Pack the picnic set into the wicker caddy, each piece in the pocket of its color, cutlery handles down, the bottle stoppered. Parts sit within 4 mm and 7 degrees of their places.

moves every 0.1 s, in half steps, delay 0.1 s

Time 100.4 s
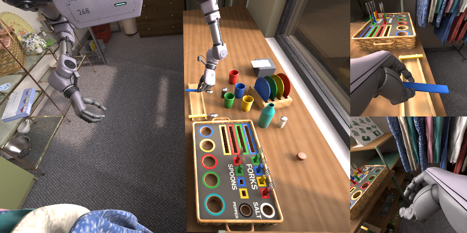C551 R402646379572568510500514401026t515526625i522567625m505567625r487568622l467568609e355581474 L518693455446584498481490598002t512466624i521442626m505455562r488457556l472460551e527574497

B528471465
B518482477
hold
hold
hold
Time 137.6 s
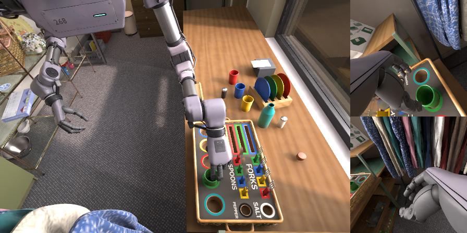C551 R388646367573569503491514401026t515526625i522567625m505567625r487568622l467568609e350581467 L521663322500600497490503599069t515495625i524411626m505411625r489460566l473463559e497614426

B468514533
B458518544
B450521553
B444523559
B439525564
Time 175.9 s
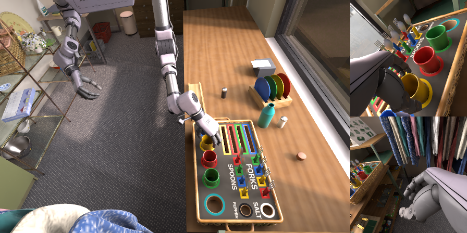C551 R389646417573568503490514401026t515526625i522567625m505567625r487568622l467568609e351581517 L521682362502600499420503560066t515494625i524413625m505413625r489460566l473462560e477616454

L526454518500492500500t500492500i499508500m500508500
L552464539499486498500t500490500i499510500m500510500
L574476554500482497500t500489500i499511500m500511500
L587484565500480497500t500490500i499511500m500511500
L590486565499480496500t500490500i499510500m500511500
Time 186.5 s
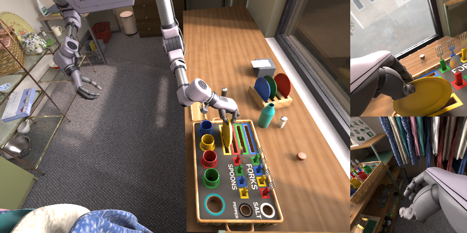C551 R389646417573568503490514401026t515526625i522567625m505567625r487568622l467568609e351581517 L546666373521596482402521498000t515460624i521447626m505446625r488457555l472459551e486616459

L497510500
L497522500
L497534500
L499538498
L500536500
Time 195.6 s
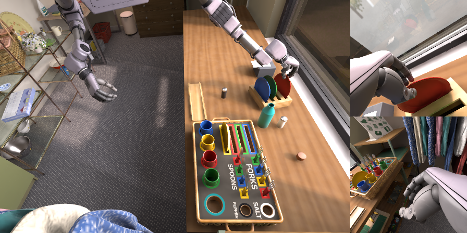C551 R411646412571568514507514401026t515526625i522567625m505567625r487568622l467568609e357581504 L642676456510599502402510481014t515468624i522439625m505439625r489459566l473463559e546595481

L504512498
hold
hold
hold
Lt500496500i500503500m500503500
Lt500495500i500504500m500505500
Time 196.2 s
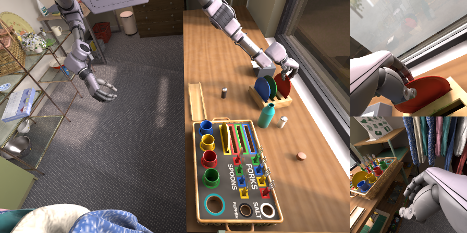C551 R411646412571568515507514401026t515526625i522567625m505567625r487568622l467568609e357581504 L643678456510599502402510481014t515468624i522439625m505439625r489459566l473463559e546596478

Lt500495500i500505500
Lt500495500i500505500m500505500
Lt500495500i500505500m500505500
Lt500497500i500505500m500503500
Lt501495498i500502499m500502499
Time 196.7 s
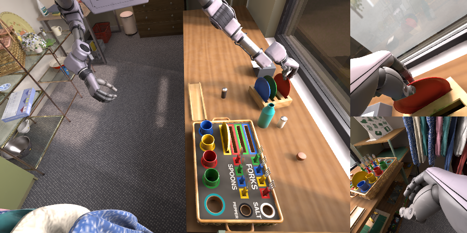C551 R411646412571568515507514401026t515526625i522567625m505567625r487568622l467568609e357581504 L643678456510599502402511481002t515462625i521445626m505445626r489459566l473463559e546596478

L498502501t502486494i500506497m500506496r500500498l500500498
Lt503478490i499510495m500510494r500500497
Lt503478491i499511495m500511494r500500497l500500497
L502494499t502480492r500500497
L500486500r500500497l500500498
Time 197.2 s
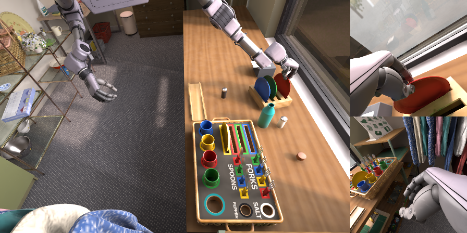C551 R411646412571568515507514401026t515526625i522567625m505567625r487568622l467568609e357581504 L643678456510599502402511481000t515459624i521445625m505445625r489459563l473463556e546596478

L500476500r500500497l500500498
L500470500t503480492r500499497l500500498
L502456499
L500440500r500499497l500499498
L497426495
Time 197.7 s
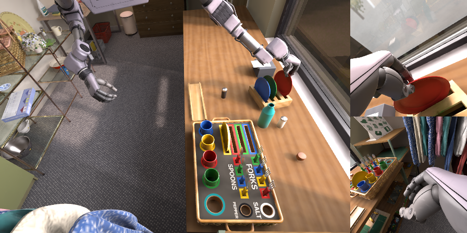C551 R411646412571568515507514401026t515526625i522567625m505567625r487568622l467568609e357581504 L643670456511599502402511481000t515459624i521445625m505445625r488458558l473463554e548592490

L494418485
L488420464502502499500r500499499l500499499
L476424438503502496500
L464434419502504495500
L455440411500504496500i499512495l500499499
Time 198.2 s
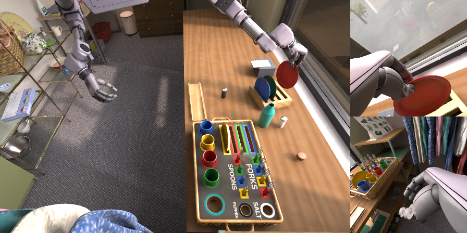C551 R411646412571568515507514401026t515526625i522567625m505567625r487568622l467568609e357581504 L639650447513599503403513482000t515459624i521445625m505446625r488457556l472461552e552585498

L448448414500504496500
L442454415500504496500
L435460419498504496500
L430464422496504497500
L422468426497506499500
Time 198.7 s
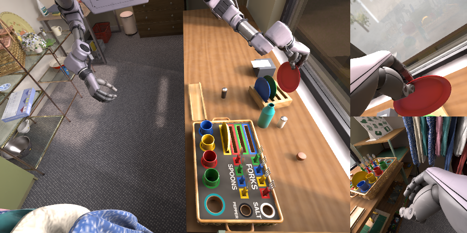C551 R411646412571568514507514401026t515526625i522567625m505567625r487568622l467568609e357581504 L624638425517598502403517485000t515459624i521445625m505446625r488457556l472460551e546594490

L419476427496506500500
L414486430495506503500
L408496433493506504500
L411504438493504504500
L409512439493504504500
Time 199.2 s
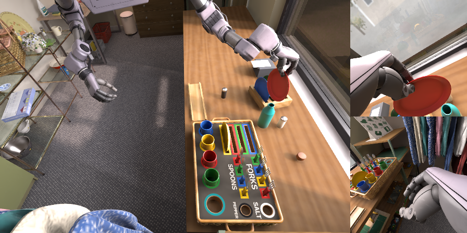C551 R411646412571569514507514401026t515526625i522567625m505567625r487568622l467568609e357581504 L602633407516599496402516489000t515459624i521445625m505446625r488457556l472460551e531606477

L410522441493506504500
L410530441493506504500
L413536442493504504500
L417540440495504503500
L416548438494506501500
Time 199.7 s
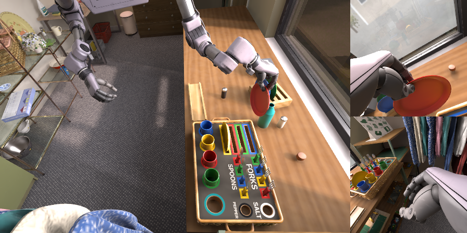C551 R411646412571569514507514401026t515526625i522567625m505567625r487568622l467568609e357581504 L579640391513599490401513492000t515459624i521445625m505446625r488457556l472460551e509614464

L418550439496506500500
L425552442496506500500
L429554442495508498500
L445550456
L463546472497504499500
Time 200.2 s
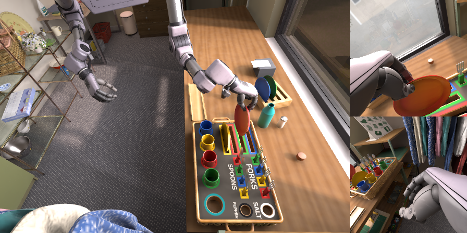C551 R411646412571569514507514401026t515526625i522567625m505567625r487568622l467568609e357581504 L561652377513598486401513497000t515459624i521445625m505446625r488457556l472460551e493615456

L484530486
hold
L500502500t502482492
hold
L500500500500502500500
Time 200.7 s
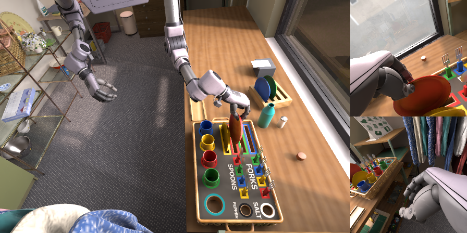C551 R411646412571568515507514401026t515526625i522567625m505567625r487568622l467568609e357581504 L555659373513598484401513499000t515459624i521445625m505446625r488457556l472460551e489614454

L502500499
hold
L503502501499502498500
L501506502498504496500
L502510504500506496500
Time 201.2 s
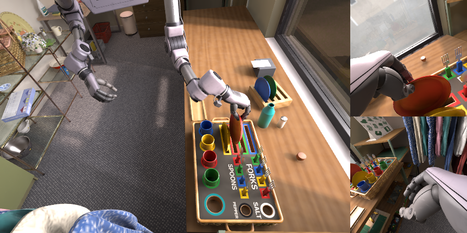C551 R411646412571568515507514401026t515526625i522567625m505567625r487568622l467568609e357581504 L556659373514598484401514501000t515459623i521445625m505446625r488457556l472460551e489615455

L501512502500508496500
L503512501497510495500
L501512502
L501510502
L499510498
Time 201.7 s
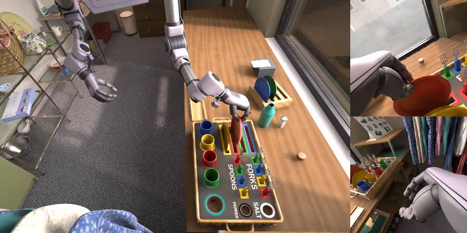C551 R411646412571568515507514401026t515526625i522567625m505567625r487568622l467568609e357581504 L556662373516597482402518506000t515459623i521445625m505446625r488457556l472460551e489615458

L499512498
L498512501
L498510501
L500510500
L500508500
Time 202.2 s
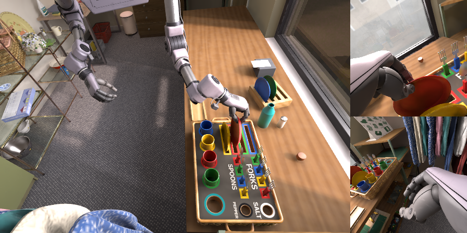C551 R411646412571568515507514401026t515526625i522567625m505567625r487568622l467568609e357581504 L556665373516597482402518506000t515459623i521445625m505446625r488457556l472460551e490615457

hold
hold
hold
L497510499
L496522500
L496534500
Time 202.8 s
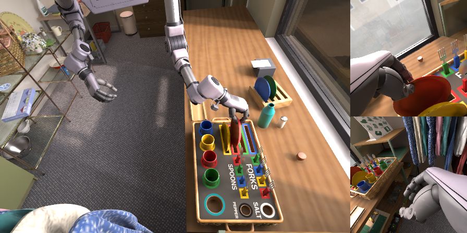C551 R411646412571568515507514401026t515526625i522567625m505567625r487568622l467568609e357581504 L556667373516597482402518506000t515459623i521445625m505446625r488457556l472460551e490615457

L497538499
L500538500
L500530500
L500524500
L500520500
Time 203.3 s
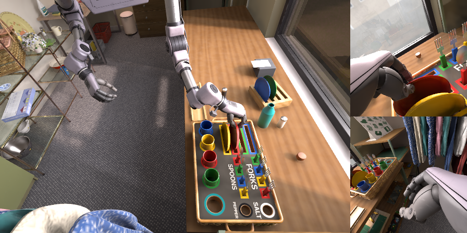C551 R411646412571568515507514401026t515526625i522567625m505567625r487568622l467568609e357581504 L555676373516597482402518506000t515459623i521445625m505446625r488457556l472460551e491615456

L500512500
L500504500t502487495i499510496m500508496
Lt500495499i500503499m500503499
Lt500501500i500499500m500499500
hold
Lt500501500i500499500m500499500
Lt500501500m500499500
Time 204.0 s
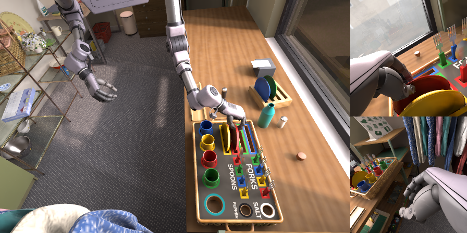C551 R411646412571568515507514401026t515526625i522567625m505567625r487568622l467568609e357581504 L555678373516597482402518506002t515461624i521443625m505444625r488457556l472460551e491615455

Lt500503500i500497500m500497500
L500500500t500505500i500496500m500496500
Lt500504500
Lm500498500r500502504l500501503
Lt500502500m500499500r500503506l500501504
Lm500499500r500502507l500501504
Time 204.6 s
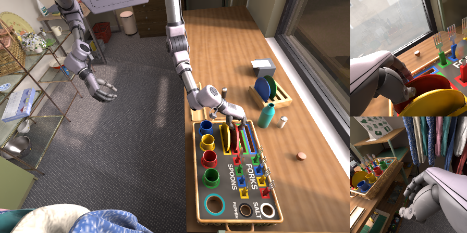C551 R411646412571568515507514401026t515526625i522567625m505567625r487568622l467568609e357581504 L555678373516597482402518506011t515466624i522439625m505440625r488459558l472461553e491615455

Lt500501501r500501506l500501505
Lt500501501r500500504
Ll500501503
hold
hold
L496484500
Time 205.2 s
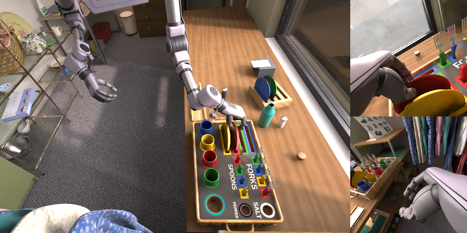C551 R411646412571568515507514401026t515526625i522567625m505567625r487568622l467568609e357581504 L555678373516597482402518506014t515468625i522439625m505439625r489460565l473462559e491615455

L491468500
L489458501
L496452505r500500501
L514452518502498499500
L534460539504496500500
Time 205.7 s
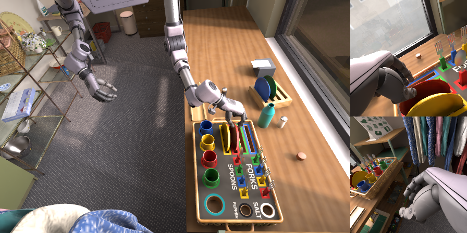C551 R411646412571568515507514401026t515526625i522567625m505567625r487568622l467568609e357581504 L554669374516597481402518506014t515468625i522439625m505439625r489460566l473462559e489615459

L557476561504492500500
L569492575504490500500
L578498583504490500500
L578498583504492500500
L579496583504492500500
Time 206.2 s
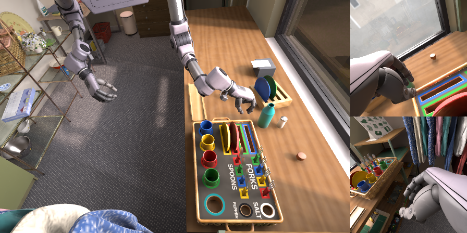C551 R411646412571568515507514401026t515526625i522567625m505567625r487568622l467568609e357581504 L570665391517598486402517500014t515468625i522439625m505439625r489460566l473462559e501616472

L577496582504492500500
L579496585506494499500
L576496584506494499500
L575498583504494500500
L573500584504494500500
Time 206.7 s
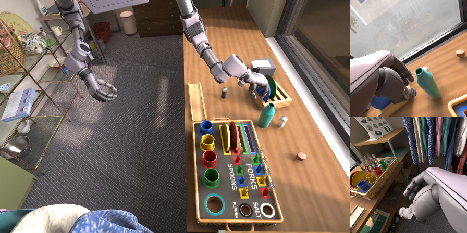C551 R411646412572568515507514401026t515526625i522567625m505567625r487568622l467568609e357581504 L590664413518598492402518495014t515468625i522439625m505439625r489460566l473462559e519611489

L573502588505494502500
L572502589507492501500
L571502587507492501500
L568502586506492503500
L565502585506492503500
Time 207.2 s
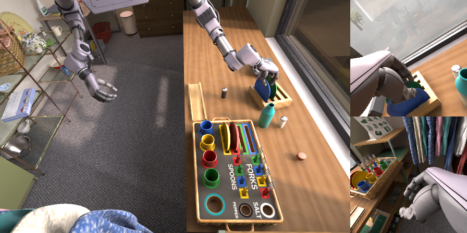C551 R411646412571568515507514401026t515526625i522567625m505567625r487568622l467568609e357581504 L609665436517599498402517489014t515468625i522439625m505439625r489460566l473462559e535599503

L560502579505492502500
L544508563504492500500
L529510541504494500500
L513508520
hold
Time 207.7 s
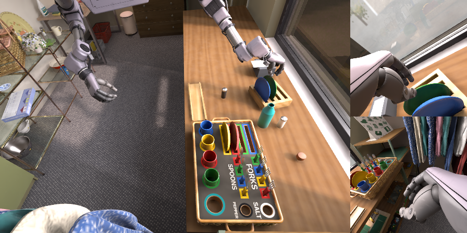C551 R411646412571568515507514401026t515526625i522567625m505567625r487568622l467568609e357581504 L621666453515599503403516484014t515468625i522439625m505439625r489460566l473462559e541592507

hold
hold
L500516500499498503500
L501530502498494505500
L501536502498494505500
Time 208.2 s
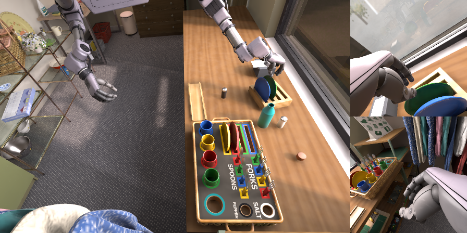C551 R411646412571568514507514401026t515526625i522567625m505567625r487568622l467568609e357581504 L621669453513599503403514482014t515468625i522439625m505439625r489460566l473462559e540594505

L503532501499496503500
L505528502
L505524502
L507522501
L505522502
